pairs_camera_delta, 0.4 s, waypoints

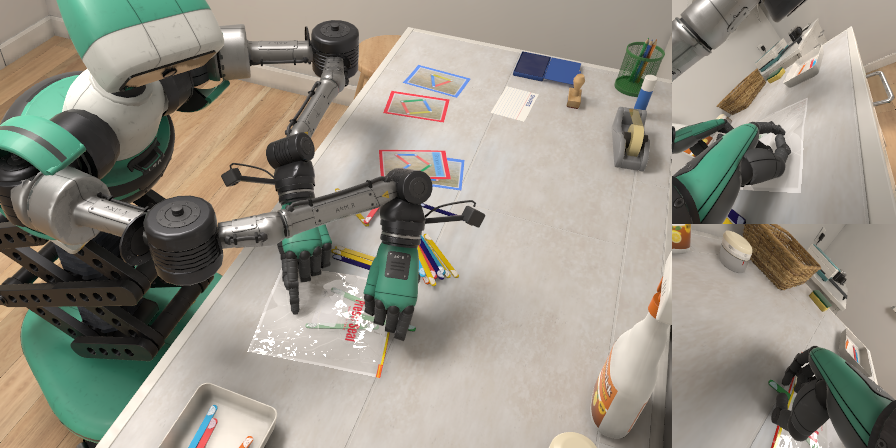R 97 159 1041, -2 74 67, -18 66 -73, 5, tips 17 32 106, 19 59 109, 7 44 67, -10 42 60, -21 41 54. L -64 101 1112, 2 88 48, -21 -47 86, 0, tips 32 -78 94, 29 -110 121, 6 -40 64, -10 -38 58, -22 -38 55. Camera 821, 2 -74 -68

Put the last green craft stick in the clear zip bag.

R: position x=+6 y=-8 z=-10 rotation rx=+2.4 ry=-11.6 rz=-8.1 grip=+13 thumb thumb_x=-1 thumb_y=-8 thumb_z=+0 index index_x=-2 index_y=+11 index_z=-1 middle middle_x=+0 middle_y=+0 middle_z=+7 ring ring_x=+0 ring_y=-1 ring_z=+6 little little_x=+0 little_y=+0 little_z=+4 | L: position x=+0 y=+1 z=+1 rotation rx=+0.4 ry=+0.0 rz=+0.0 index index_x=-1 index_y=+2 index_z=+1 middle middle_x=+0 middle_y=+0 middle_z=+1 ring ring_x=+0 ring_y=-1 ring_z=+0 little little_x=+0 little_y=+0 little_z=+1
